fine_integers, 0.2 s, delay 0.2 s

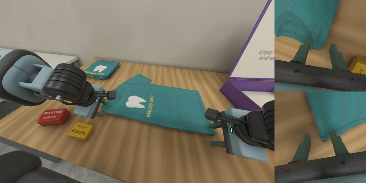R 444 -207 31, 34 1 -94, 94 0 34, 45. L 442 233 30, 35 1 -94, -94 -2 -35, 45. Base. Head 15 42. Camera 241 21 360, 72 19 -67, 26 -97 0
44448,-20667,3050,20299,20428,3652,4533,44232,23335,3048,-20499,20030,-3549,4473,0,0,0,2603,7320

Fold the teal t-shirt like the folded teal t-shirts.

44275,-20713,5735,20861,20985,2662,4533,43964,23360,5617,-21101,20611,-2606,4473,-3,-18,1,2600,7320
